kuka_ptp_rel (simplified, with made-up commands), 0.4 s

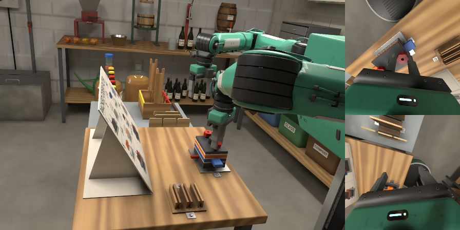R joints 91 90 -90 130 -89 91 101, 388 -430 170, 0 0 -100, -87 -49 0, 90. L joints 97 -2 -105 105 92 -74 -117, 393 -127 100, 0 1 -100, 68 73 1, 30. Torso joints 663. Camera 708 642 529, -18 -90 -39, -98 15 10

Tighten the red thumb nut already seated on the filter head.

R: PTP_REL {A1 -0.11, A2 0.01, A3 -0.11, A4 0.00, A5 -0.14, A6 -0.17, A7 -0.01}
L: PTP_REL {A1 -0.76, A2 0.08, A3 0.44, A4 -0.12, A5 -0.54, A6 -0.71, A7 -36.03}
L: GRIP(20.4)
SET_torso({t1 1.2})
